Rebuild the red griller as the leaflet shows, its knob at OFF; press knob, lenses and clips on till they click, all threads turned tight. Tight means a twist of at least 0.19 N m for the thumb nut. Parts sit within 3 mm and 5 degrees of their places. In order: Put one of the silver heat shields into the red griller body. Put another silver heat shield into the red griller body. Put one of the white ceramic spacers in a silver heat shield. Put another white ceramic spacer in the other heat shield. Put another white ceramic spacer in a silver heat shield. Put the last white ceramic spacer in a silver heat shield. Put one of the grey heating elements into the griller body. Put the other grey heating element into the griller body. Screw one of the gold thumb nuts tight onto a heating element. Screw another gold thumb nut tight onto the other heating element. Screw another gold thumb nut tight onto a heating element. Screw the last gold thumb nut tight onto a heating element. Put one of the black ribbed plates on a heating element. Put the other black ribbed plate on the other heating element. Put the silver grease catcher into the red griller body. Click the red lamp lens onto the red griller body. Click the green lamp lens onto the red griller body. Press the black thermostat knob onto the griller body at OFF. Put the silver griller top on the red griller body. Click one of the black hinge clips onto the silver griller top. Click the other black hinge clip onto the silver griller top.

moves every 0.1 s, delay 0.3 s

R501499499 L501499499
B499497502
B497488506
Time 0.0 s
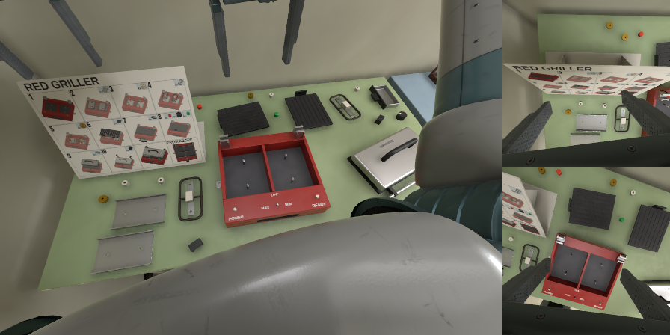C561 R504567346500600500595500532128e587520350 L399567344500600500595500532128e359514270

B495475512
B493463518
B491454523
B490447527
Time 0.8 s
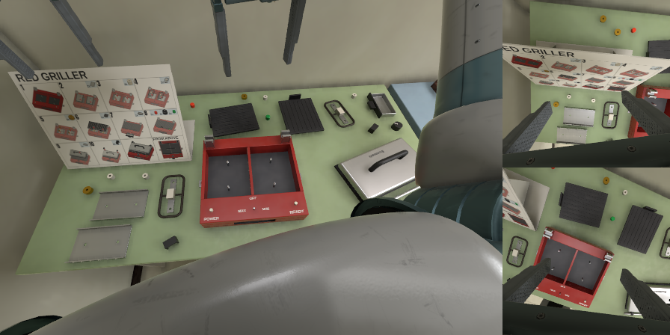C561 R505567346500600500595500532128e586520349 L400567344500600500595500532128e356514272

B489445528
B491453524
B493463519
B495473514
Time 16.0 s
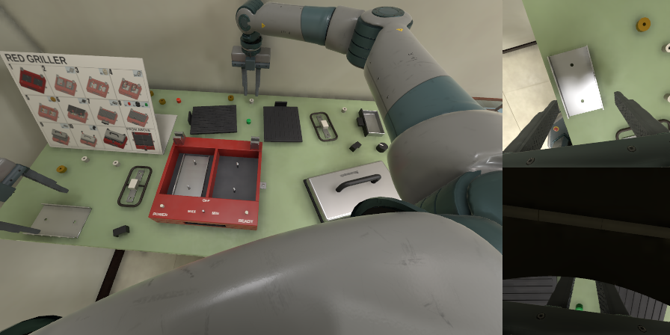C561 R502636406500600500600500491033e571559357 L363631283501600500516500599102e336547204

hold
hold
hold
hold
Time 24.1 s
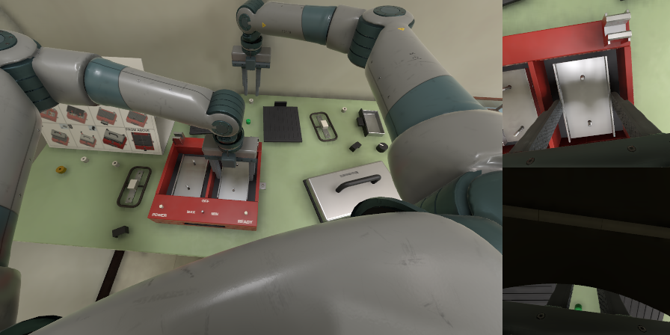C561 R502636406500600500600500491033e571558356 L488638313500600499600500492089e407549314

L500504499
L500503499
hold
hold
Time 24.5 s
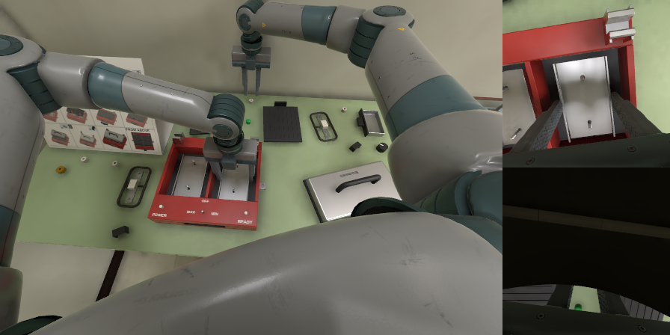C561 R502636406500600500600500491033e571558356 L488640313500600499600500492089e407551314

hold
R508494497500501500500 L499500499500500500510
R518490496500502500500
R535489494500504500500
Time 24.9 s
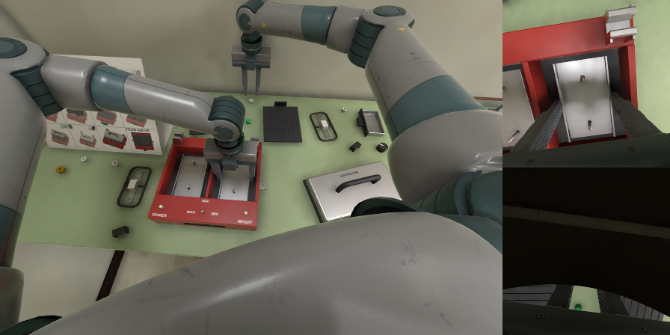C561 R502636406500600500600500491033e571558356 L488641313500600499600500492089e407551314

R550492492500505500500 L500497498
R560496490500506500500 L500487498
R563497490500507500500 L499474498
R564498489500507500500 L496457499e492468497
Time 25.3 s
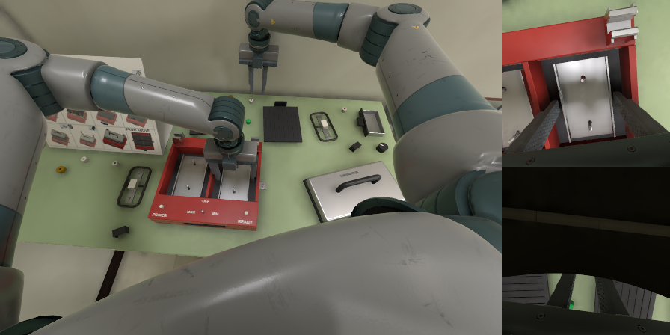C561 R510633405500600500599500487033e577557356 L488642313500600499600500492099e407552314

R563498490499507500500 L490447500500500500492e488460494
R563498490499507500500 L476451503
R563498490499507500500 L460465504500500500492
R563499490500507499500 L446484507
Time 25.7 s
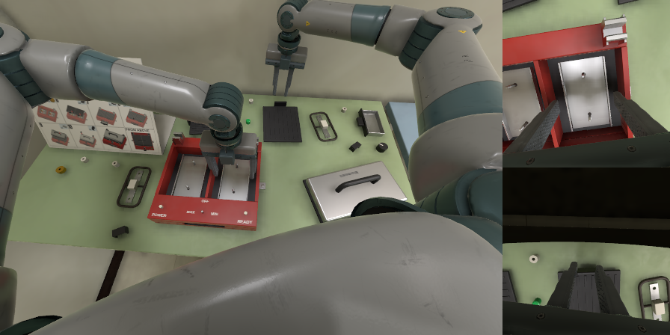C562 R533633401500600501598501479033e597556349 L487631313500600499600500492099e406546313

R562498490500507499500 L437498508500500500492
R563498490500507499500 L434506509
R564499490500507500500 L434509508500500500493
R563499490500506500500 L434509508e450506460
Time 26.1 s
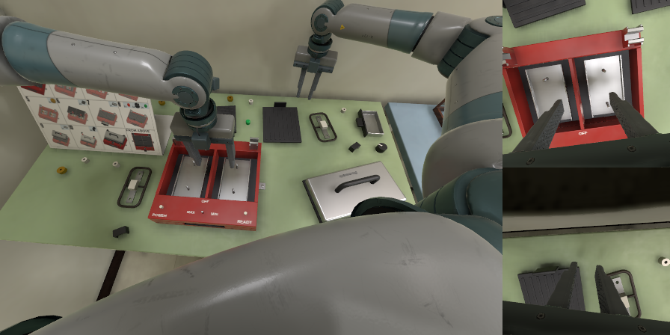C561 R556634398500600500596501470033e615556340 L473621315500600500600500492076e392536307

R561500490500506500500e529496473 L434509509500500500492e453505458
R555501491500506499500 L434509509e459505459
R547504492500505499500 L434509509501499501492e462506459
R533507494500504500500 L434510509e466507460
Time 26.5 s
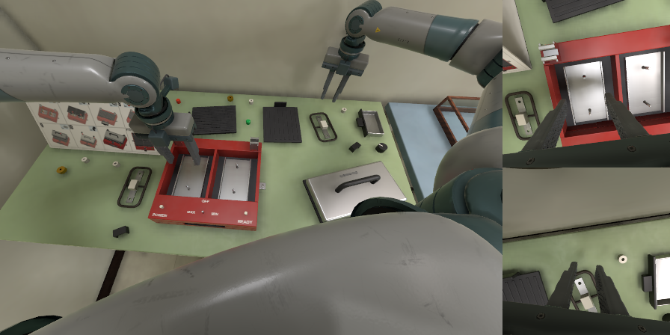C561 R579633395499600501593501463033e630554329 L449623319501600499600499491061e372538293

R519509496 L433510509501500501493e470508461
R508506497 L434510509e475507464
R502502499500500499500 L434510509500500501492e479506467
L435509509e481506468
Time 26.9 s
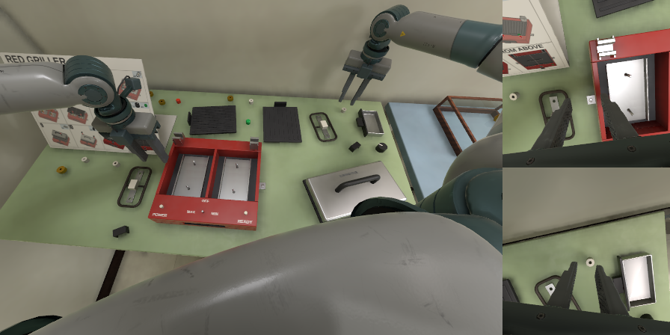C561 R595636393499600500590501457033e638553321 L425627323501600500600499492046e357541278

L437509508501500500495e485505472
L442510507501500500500e488508477
L450512506e492508484
L465513504
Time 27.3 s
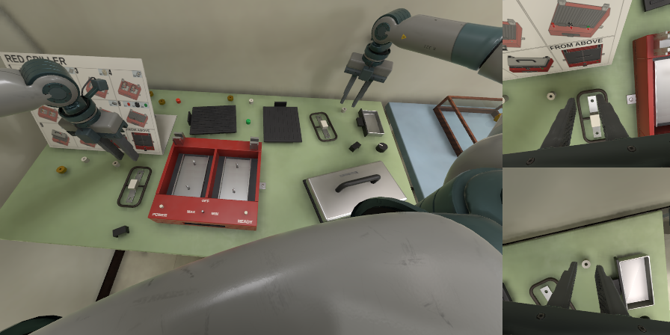C561 R596636393500600500590500457033e638553320 L401631327501600500600499492033e349542265

L479513502
R500499499 L491508500
L497504499
hold
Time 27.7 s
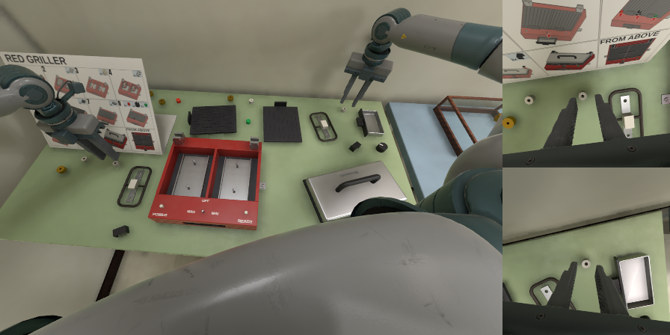C561 R597636393500600500590500457033e639554320 L385635329501600500600499492033e345545257

hold
L500499499
hold
hold
R499499499 L501499499
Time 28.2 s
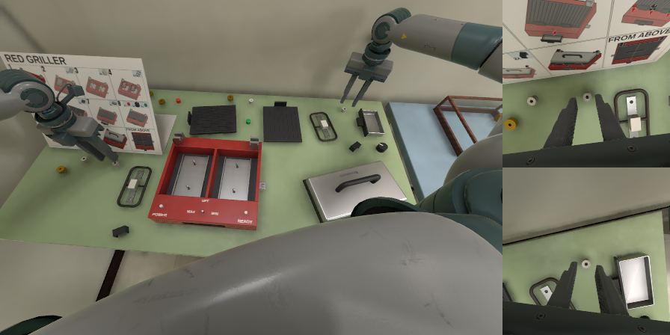C561 R596636393500600500590500457033e639554320 L384637329501600500600499492033e345546256

R498499499 L501499500
hold
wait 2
R500505498
R501512498
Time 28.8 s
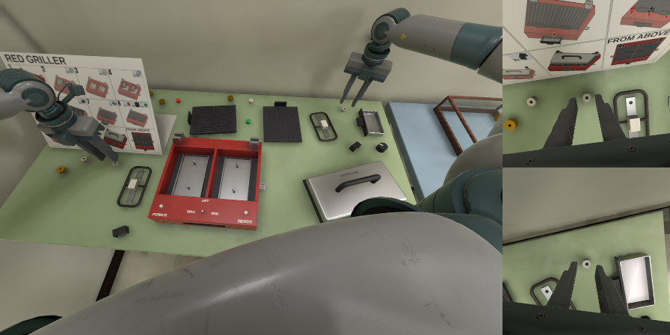C561 R596636393500600500590500457033e638554320 L384637330501600500600499492033e345546257

R501518499
R501519499
R500518499
R500514499
hold
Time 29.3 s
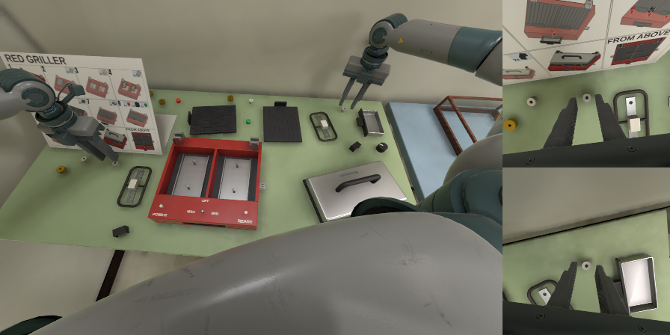C561 R596640393500600500590500457033e638555320 L384637330501600500600499492033e345546257

hold
hold
R500499499500500500476
hold
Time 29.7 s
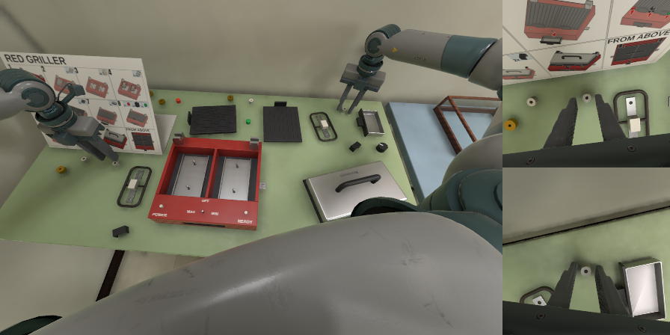C561 R597646393500600500590500457033e637557321 L384637330501600500600499492033e345546257

hold
hold
hold
hold
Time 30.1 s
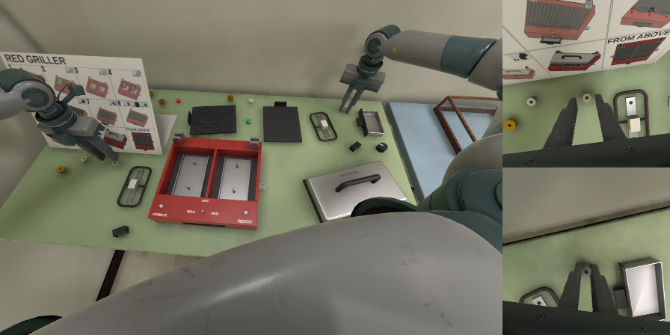C561 R597646393500600500590500457016e637557321 L384637330501600500600499492033e345546257

R498488497
R494478494
R484469486
R472469476 L500499498
R461476467
R454485461
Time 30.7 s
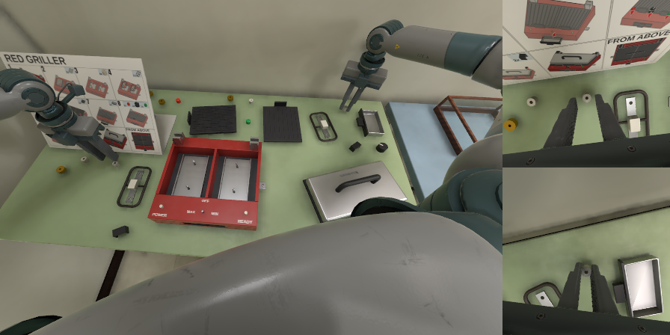C561 R595642392500600500590500457016e638556320 L384637330501600500600499492033e345546257

R451491458e496498505
R449493457e493497509
R449493456
R449494456
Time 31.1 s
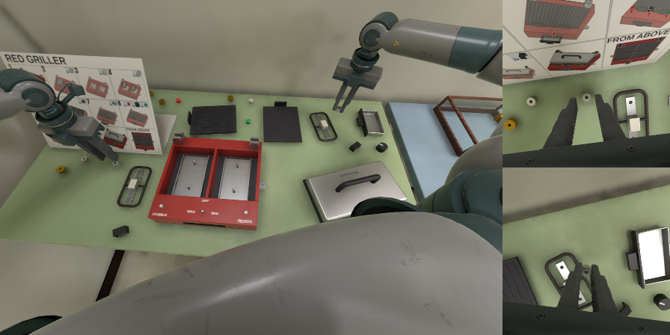C561 R581634381501600501590500457016e639554319 L384637330501600500600499492033e345546257

R449493457
R449494457
R450494457
R450494457
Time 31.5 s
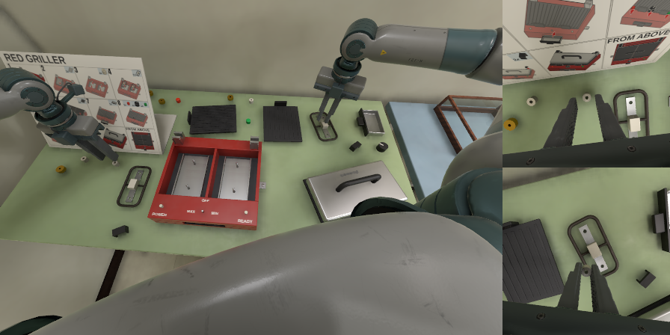C561 R563631365501600501590500457016e637553322 L384636330501600500600499492033e345546257

R450493457e465501530
R450493457
R450493457
R450494457
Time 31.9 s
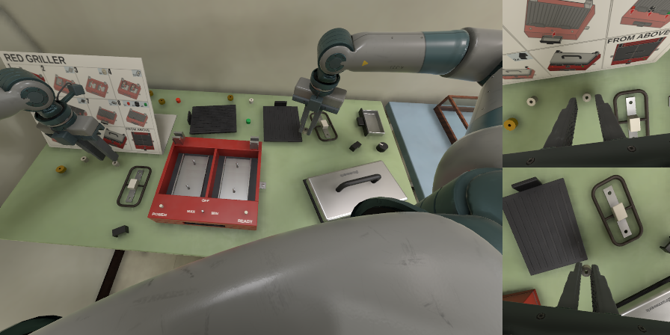C561 R545629350500600501590500457016e629554330 L384636330501600500600499492033e345546257

R450494457e444505533
R450494457e438503532
R450493457e434502530
R451493457e430503526
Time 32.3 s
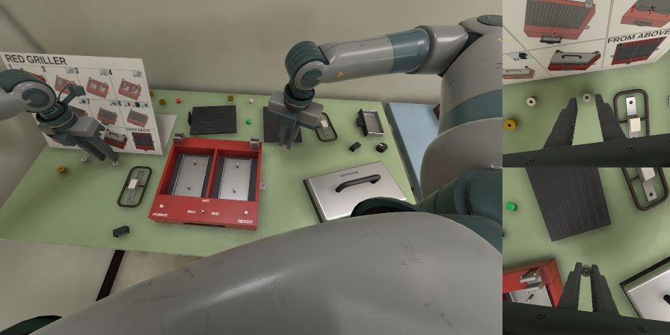C561 R527628335501600501590500457016e613556342 L384637330501600500600499492033e345546257

R451493457e427503522
R452494458e423504516
R454498460e426505511
R459502464
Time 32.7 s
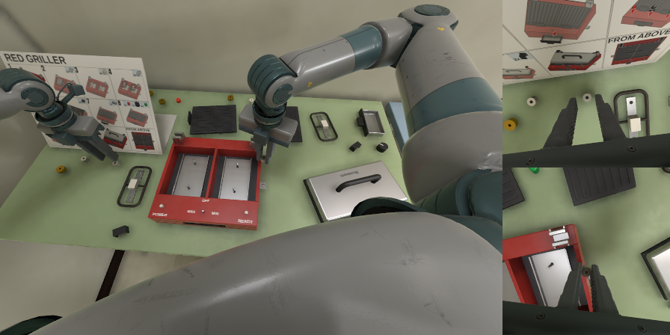C561 R508625320500600501590500457016e589556353 L384637330501600500600499492033e345546257

R468511472
R479518480
R490521489
R497518495
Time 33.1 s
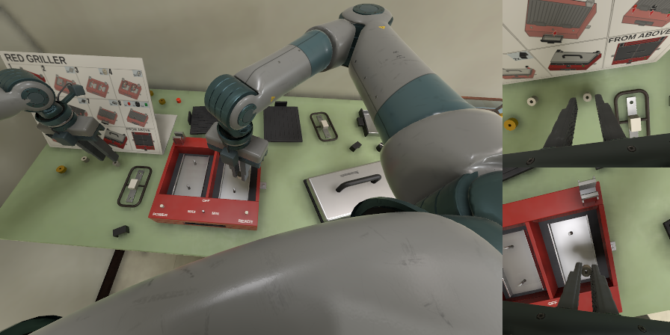C561 R492625306501600500590499457016e561558358 L384637330501600500600499492033e345546257

R500511499
hold
hold
R501499499
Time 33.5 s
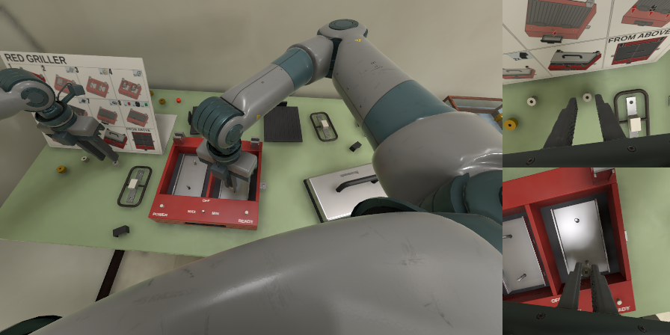C561 R488632302500600500590500457016e552564357 L384637330501600500600499492033e345546257

hold
hold
hold
R502499500
hold
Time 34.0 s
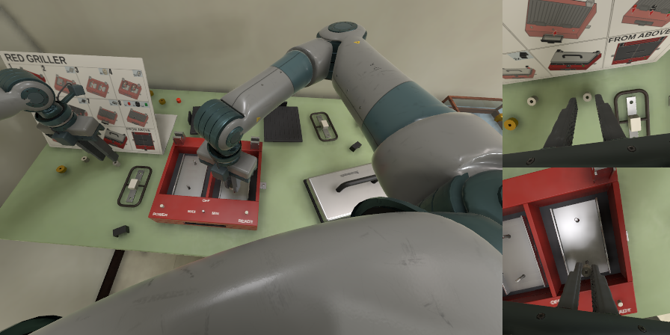C561 R488633302500600500590500457016e552565357 L384637330501600500600499492033e345546257

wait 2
R502500499
R502501499
R502503499
R502504500
R502505500
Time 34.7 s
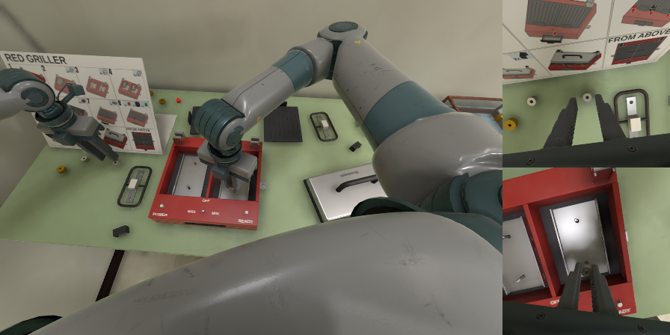C561 R488633303500600500590500457016e552565357 L384637330501600500600499492033e345546257

R502505499
R501506499
R501506499
R501506499
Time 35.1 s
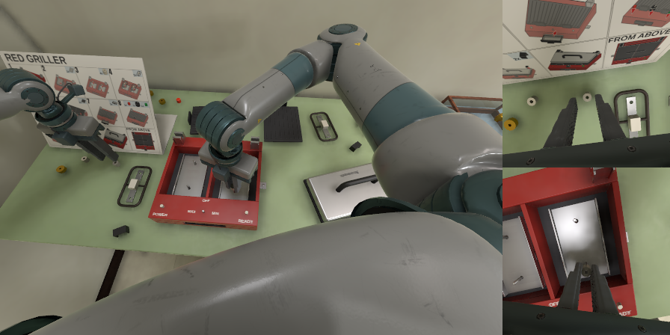C561 R488634303500600500590500457016e553566357 L384637330501600500600499492033e345546257

R501506499
R502506499
R502505499
R501505499
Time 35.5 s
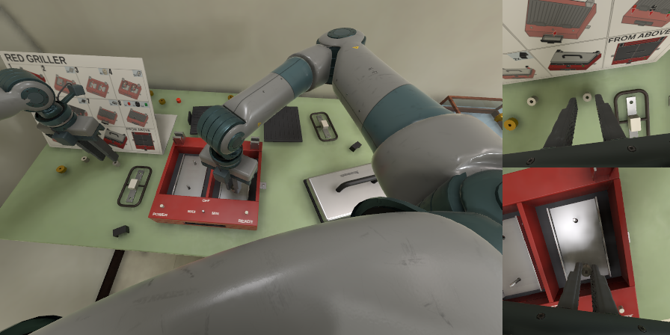C561 R488637303500600500590500457016e553568356 L384637330501600500600499492033e345546257

R501506499
R501506499
R501506499
R501505500
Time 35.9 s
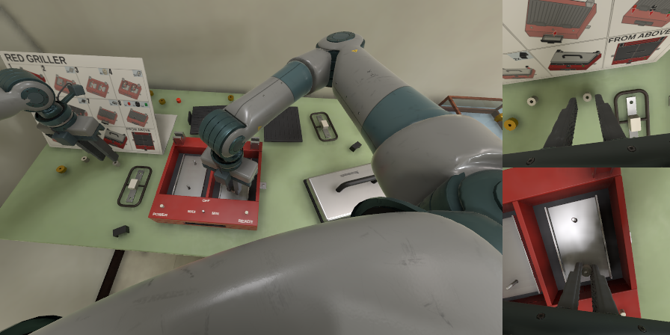C561 R488639302500600500590500457016e553570356 L384637330501600500600499492033e345546257

R501504500
hold
R501501499
hold
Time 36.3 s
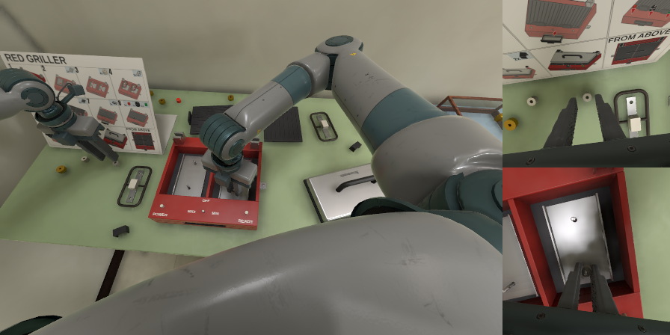C561 R488641302500600500590500457016e554572356 L384637330501600500600499492033e345546257

hold
R501500499500500500511 L495495500
L488491502
L473488504
R501497499 L461490506500500501500
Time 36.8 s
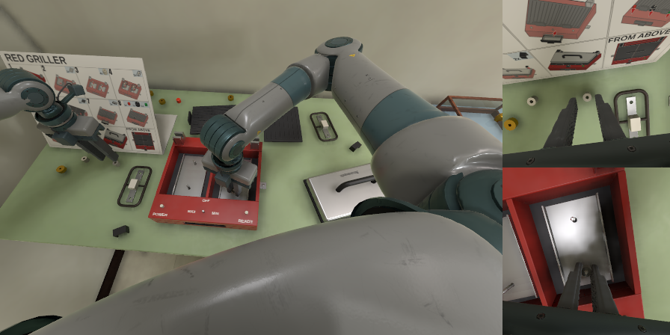C561 R488642303500600500590500457016e554572356 L384637330501600500600499492033e345546257

R501487500 L454493507
R501475501 L453496507e499498497
R501461508 L457500506
R500455518e511460507 L464503506
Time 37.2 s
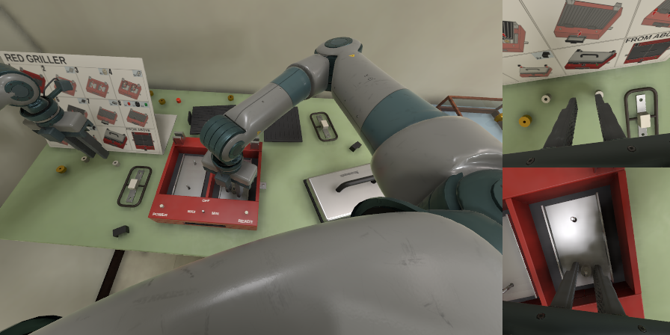C561 R488642302500600500590500457027e553572356 L376634331501600500600499492033e344545254

R498462535 L477506504
R496477549 L487507502
R495491560
R495499564
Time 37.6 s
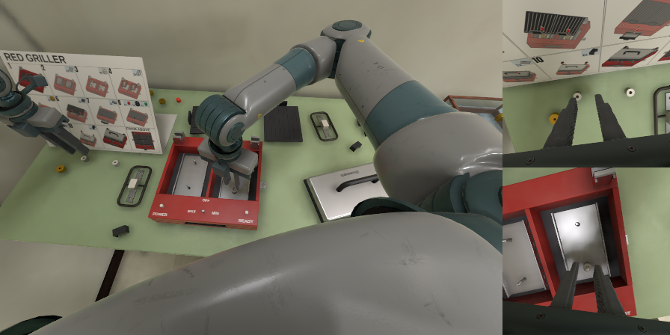C561 R488630305500600500590500457027e555562357 L360634334501600500600499492033e344545252

R496502565500500501500 L501499499500500501500
R497504566 L501499499
R500504566
R503504566501500500503
